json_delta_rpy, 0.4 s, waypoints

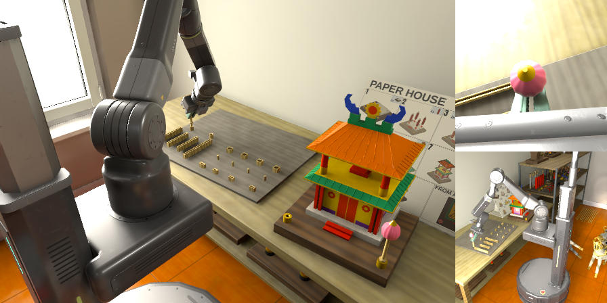R 515 365 76, 11 63 -77, 99 -17 0, 6. Base. Camera -261 -605 651, 61 61 -52, 70 -72 -2

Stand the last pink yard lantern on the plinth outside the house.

{"arm": {"position": {"x": -71.4, "y": -129.7, "z": 64.3}, "rotation": {"roll": -2.1, "pitch": 0.7, "yaw": -10.3}, "grip": 0.00}}
